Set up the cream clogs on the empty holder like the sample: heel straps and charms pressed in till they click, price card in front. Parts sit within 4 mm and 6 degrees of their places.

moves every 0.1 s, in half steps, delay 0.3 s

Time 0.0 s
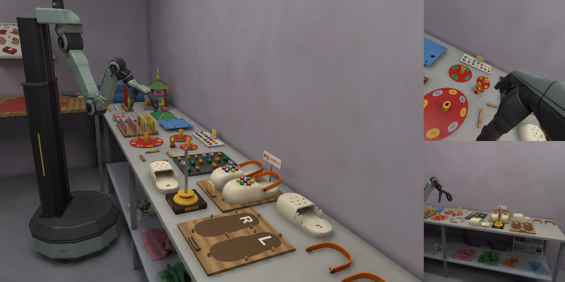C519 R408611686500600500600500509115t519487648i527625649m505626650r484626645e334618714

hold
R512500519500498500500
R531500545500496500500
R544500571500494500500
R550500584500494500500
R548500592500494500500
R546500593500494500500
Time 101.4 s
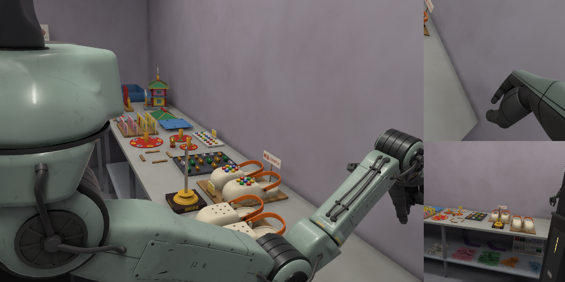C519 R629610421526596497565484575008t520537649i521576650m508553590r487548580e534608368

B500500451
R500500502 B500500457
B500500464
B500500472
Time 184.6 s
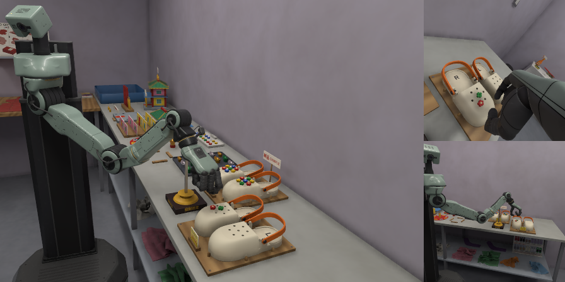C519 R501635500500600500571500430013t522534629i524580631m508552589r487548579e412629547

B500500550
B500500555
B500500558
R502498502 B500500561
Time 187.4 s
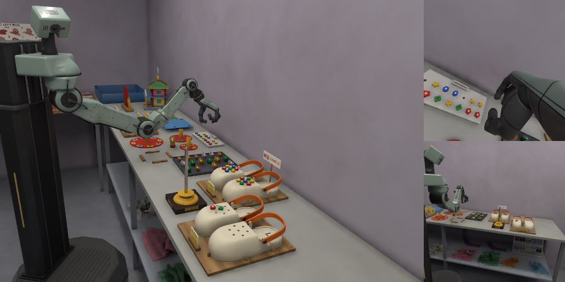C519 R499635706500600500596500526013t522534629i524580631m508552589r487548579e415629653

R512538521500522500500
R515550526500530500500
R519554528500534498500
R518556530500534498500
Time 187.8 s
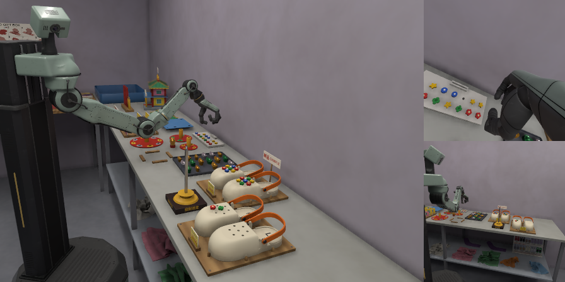C519 R501640708500600500598500518013t522534629i524580631m508552589r487548579e414628654

R517554528500532498500
R515554524500528498500
R512554521500522498500
R508546512500514498500
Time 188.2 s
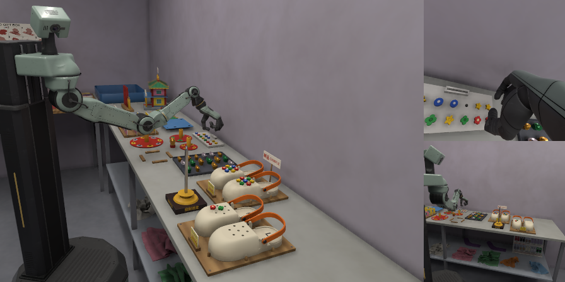C519 R505652714500600500600500492013t522534629i524580631m508552589r487548579e413624660

R503536505
R500520500
R498506500500500500500
hold
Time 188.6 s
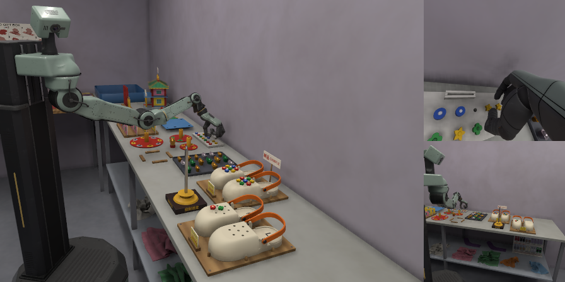C519 R507662717500600500598500481013t522534629i524580631m508552589r487548579e413620662

hold
hold
R502508500
R502516500
R502516498
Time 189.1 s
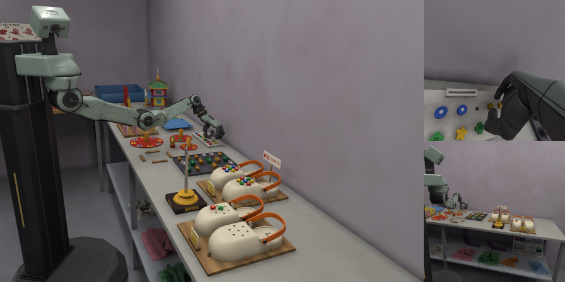C519 R506663717500600500598500481013t522534629i524580631m508552589r487548579e412620662

R500514498
R500508500
hold
hold
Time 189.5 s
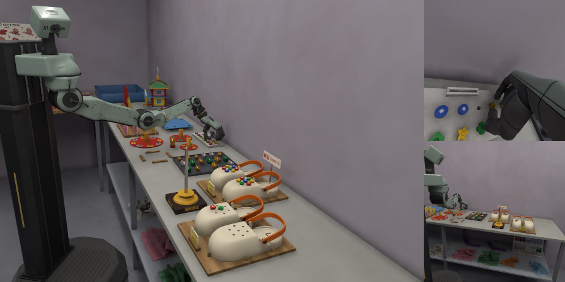C519 R507666717500600500598500481013t522534629i524580631m508552589r487548579e412621662

Rt500502500i500497500
Rt500505500i500494500
hold
Ri501494500
Ri501494500
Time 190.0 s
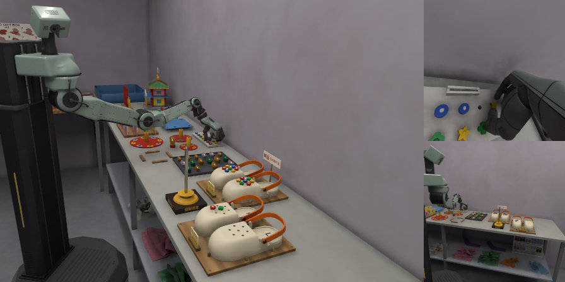C519 R507667718500600500598500481011t522534629i524578631m508552589r487548579e412621662

Rt500501500i501494500
Rt500499499i500498499
Rt500502498i500498497m500500497r500500497
R500500500m500500496r500500496
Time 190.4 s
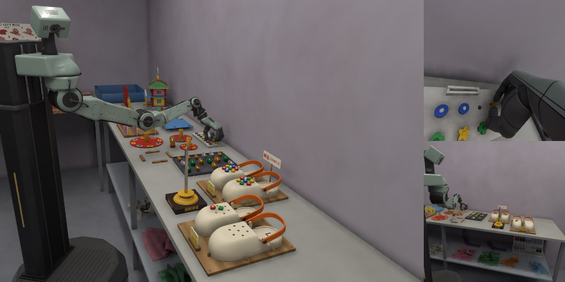C519 R507667718500600500598500481005t522538629i524571632m508552589r487548579e412621662

R500492500t501505498i501496498
R500484500t501504499m500500496r500500497
R500472500t501503499i501497500m500500496r500500497
R500468500m500500496r500501497
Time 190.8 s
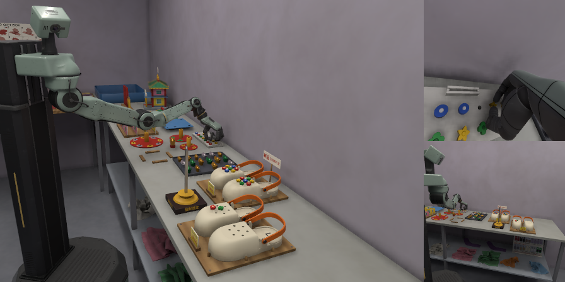C519 R507667717500600500598500481004t522538628i524570630m508552586r487549576e412621662

R500478500t500502499i500498499m500501498
hold
Rm500500501
hold
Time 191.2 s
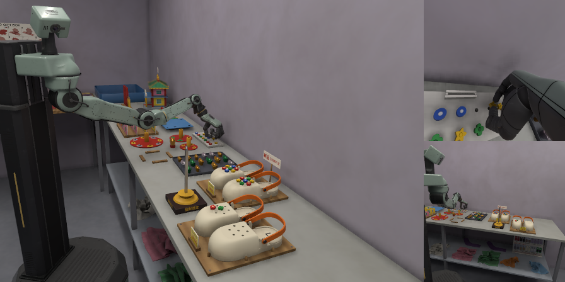C519 R507661718500600500598500481004t522538629i525570631m508552581r487549573e413619662

R498496498500498500500
R490480490500490500500
R483466482500482500500
R479454475500476500500
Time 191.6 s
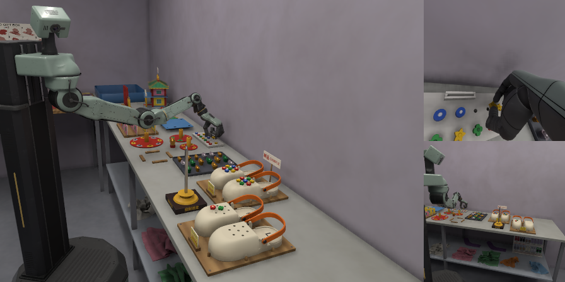C519 R507661718500600500598500481004t522538628i524570631m508552582r487550572e413619662

R474444470500470502500
R470440467500468502500t501504499i500497499
R470436467500466500500m500500499
R470438467500466502500i501496499m500501498r500501499
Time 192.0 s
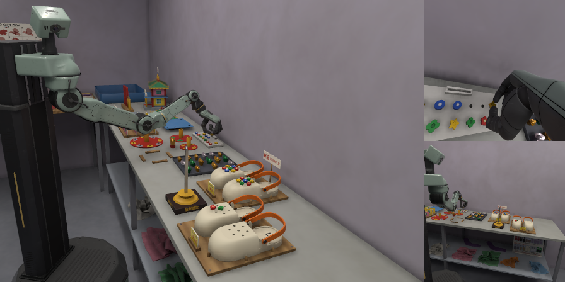C519 R503652713501600500600499496004t522538628i524570631m508552582r487550572e411629657

R475448472500472502500t501504498r499501498
R484462480500480502500i501495498m500501498
R492480490498490502500m500500498
Rt500504499i500496498r500500499
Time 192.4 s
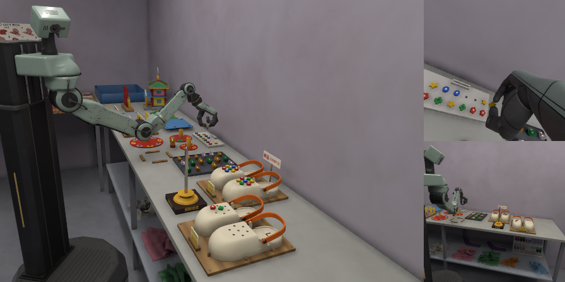C519 R496639706501600500598499521004t523538629i524570631m508553580r487550572e412633652

Rt500503499i500497498
Rm500500502r500500501
R500500498r500499502
Rm500500503r500499503 B500500496
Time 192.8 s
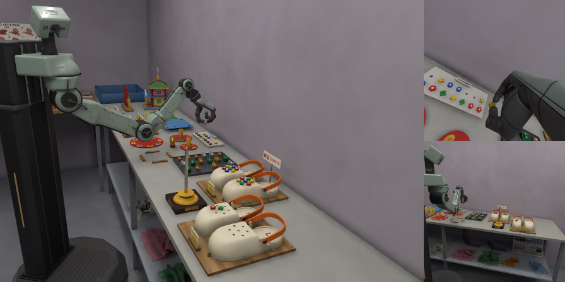C519 R495635704501600500596499528004t523538629i524570631m508553578r486550570e413632652

B500500489
B500500481
B500500474
R503498496502500500500 B500500467
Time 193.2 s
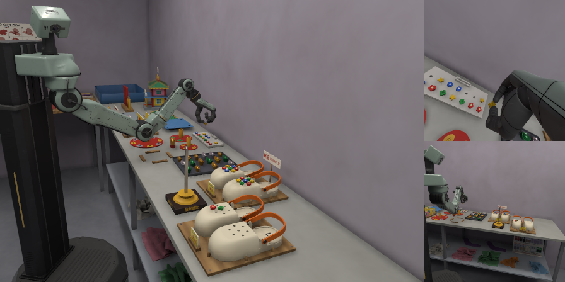C519 R495635703501600499596499527004t523538629i524570631m508553581r486550572e414632651

B500500461
R500500498 B500500456
R498500498 B500500451
B500500446
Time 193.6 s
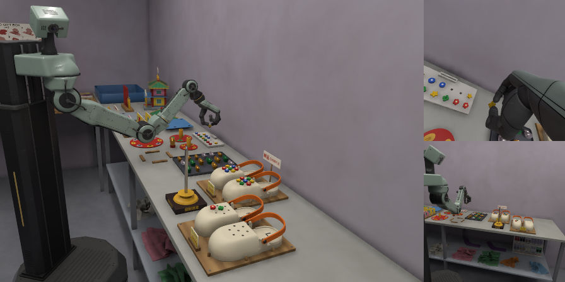C519 R504635687501600500598499518004t523538629i524570631m508553582r486549573e418632641

R500500498 B500500442
B500500439
B500500437
B500500435
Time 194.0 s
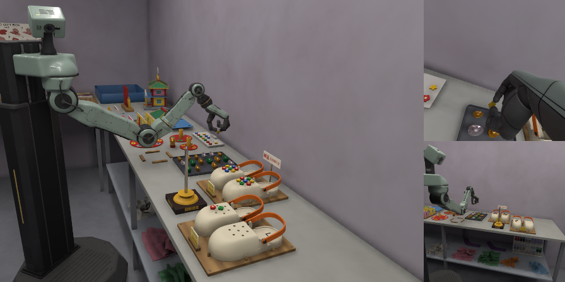C519 R515635657501600500600499503004t523538629i524570631m508553582r486549573e423633624

B500500434
B500500434
B500500435
B500500435
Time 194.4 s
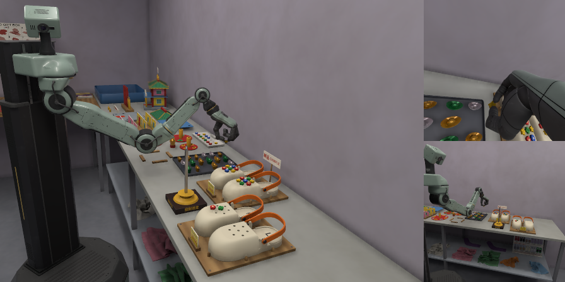C519 R522635617500600500599500483004t523538629i524570631m508553582r486549573e426632603

B500500438
B500500441
B500500444
B500500448
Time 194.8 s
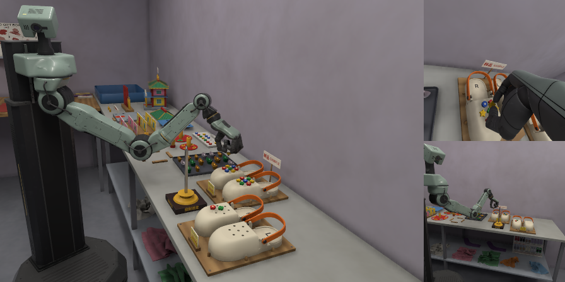C519 R521635576500600500593500463004t523538629i524570631m508553582r486549573e424632583

B500500453
B500500459
B500500465
R500500502 B500500471
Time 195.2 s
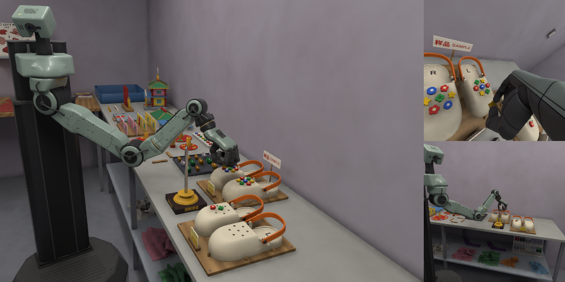C519 R514635543500600500585500448004t523538629i524570631m508553582r486549573e420632566

B500500478
R502500502 B500500485
R501498504 B500500492
R502498502 B503500496
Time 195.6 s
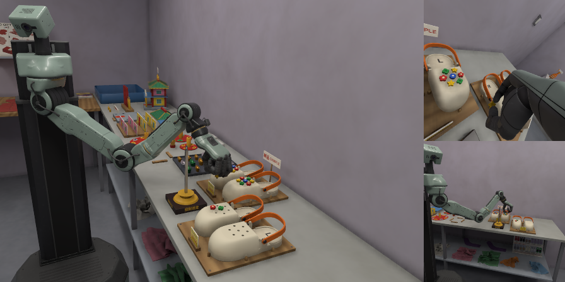C519 R507635524501600500580500439004t523538629i524570631m508553582r486549573e416633557

B512500496
B525500492
R501504494 B537500488
B545499484
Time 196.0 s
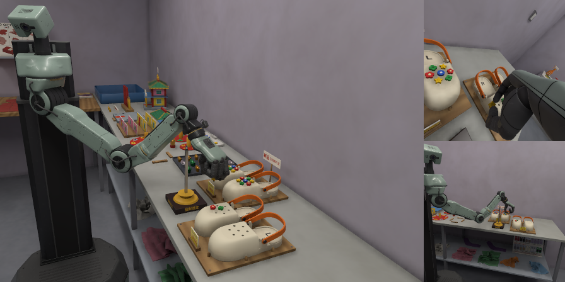C519 R505635519501600500578499437004t523538629i524570631m508553582r486549573e416632554

B549499483
B549499484
B544499486
B535500488
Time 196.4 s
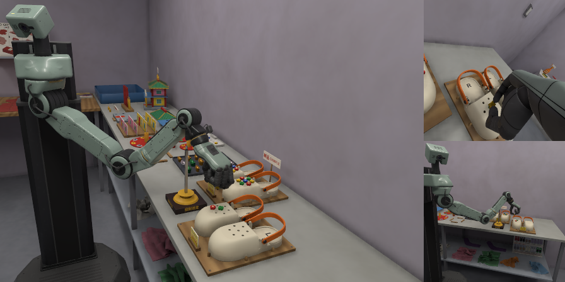C519 R509635495500600500575499434004t523538629i524570631m508553582r486549573e422633532

B523500493
B510500496
hold
hold
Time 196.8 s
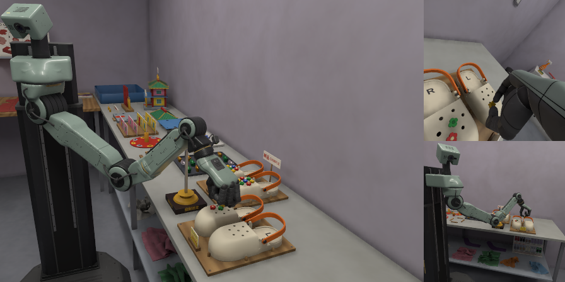C519 R513636472500600500573500431004t523538629i524570631m508553582r486549573e426632515

hold
hold
hold
hold
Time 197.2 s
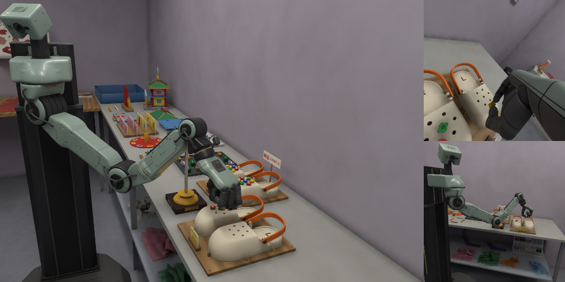C519 R513635470500600500572499431004t523538629i524570631m508553582r486549573e426632514

R505504497500488500500
R510512490500476500500
R512516484500470500500
R512514484500466500500
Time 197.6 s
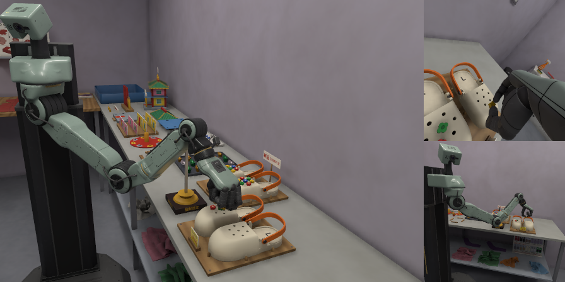C519 R513635470500600500573499432004t523538629i524570631m508553582r486549573e426632514

R513514486500466498500t501504499
R511516488500466498500r500500499
R511522488500470500500t501504498m500500499
R511528488500476500500t501505498i501496499m500500498r500501498
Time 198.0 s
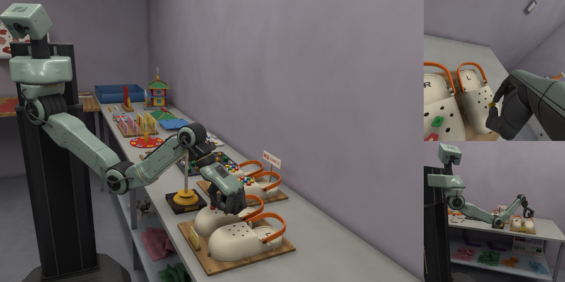C519 R516638467500600499588500452004t523538629i524570631m508553582r486549573e425631509

R506534493500484498500m500500497r500501498
R500532498i501496498r500501498
R500520500t500504499
R500506500500500500500t500502499i500497498m500500501r500500501
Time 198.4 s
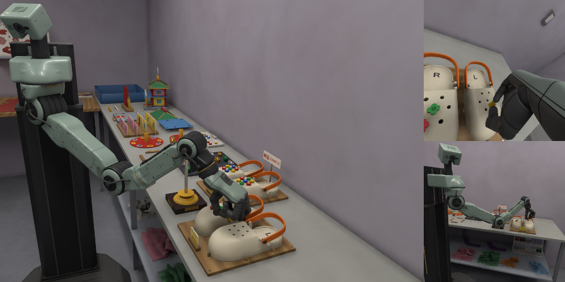C519 R518644465500600499596500471004t523539629i524570632m508553580r486550571e423631505

Rm500500502
Rt501503498r500499502
Rm500500502
hold
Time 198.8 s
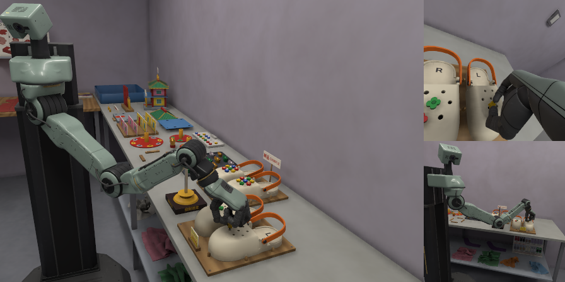C519 R518648465500600500596500473004t523538629i524570631m508553579r486551570e422632505

hold
R500500500500504500500
R500502498500508500500
R500502500500510500500
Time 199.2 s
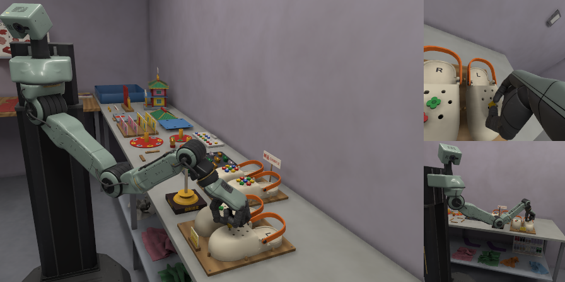C519 R518648465500600500596500473004t523538629i524570631m508553581r486550572e422632505

R500502500500508500500
R498506500500504500500
R500510500
R500508500
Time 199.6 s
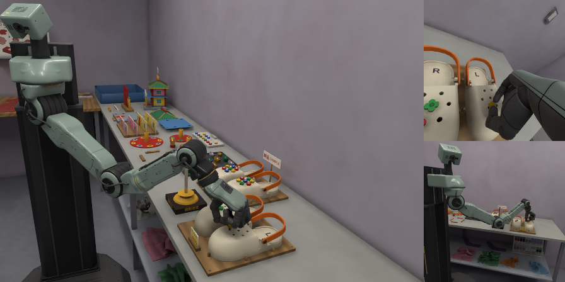C519 R518648465500600500594500467004t523538629i524570631m508553581r486550572e422633506

hold
hold
hold
R500502500
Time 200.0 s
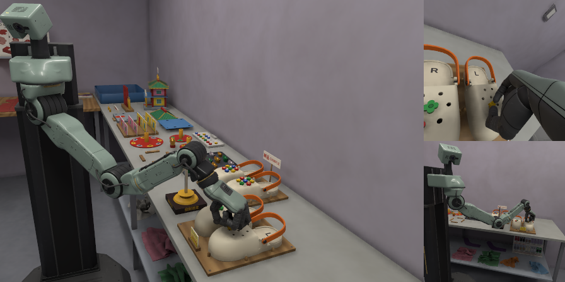C519 R518650464500600500594500466004t523538629i524570631m508553581r486550572e422634507

R500504500t500502499r500500501
Rt500501500i500499500
Rt500499500i500501500r500500499
R500500500r500500499
Rt500498500i500502500
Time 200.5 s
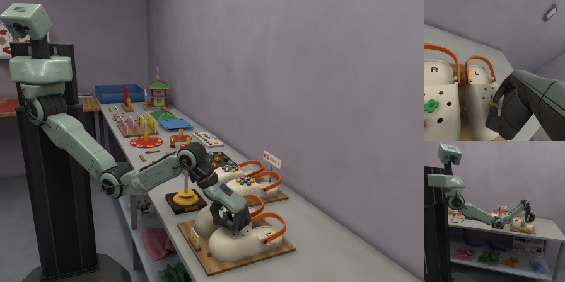C519 R518650464500600500594500466004t523538629i524570631m508553581r486550573e422634507

Rt500496500i499506500m500500503r500499503
Ri499506499m500499505r500499505
Rt499499500m500499506r500499506
R500496500m500500505r500500505
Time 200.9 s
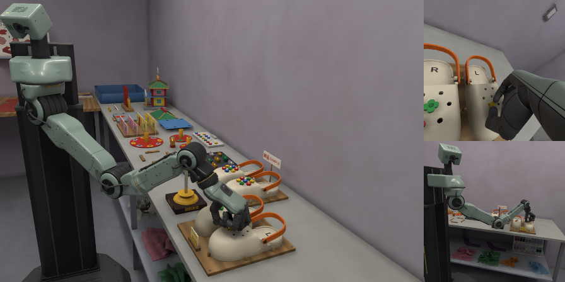C519 R518650464500600500594500466007t523536629i524573631m508553582r486549572e422634507

R500474502t500499500i500503500
R498446502500502500500t500498500
R492426507
R487418512500504500500
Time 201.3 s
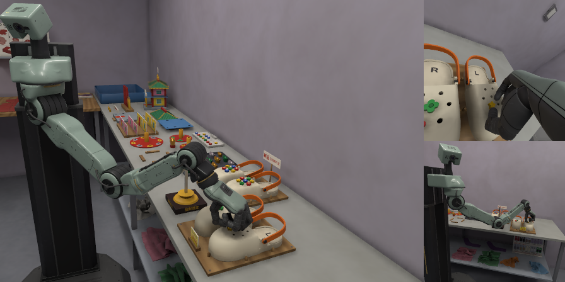C519 R518648464500600500594500466011t522535629i523577630m508552589r486549579e422633506

R480424518500506500500
R477434524502508500500
R477450524502508502500
R479464520500506502500
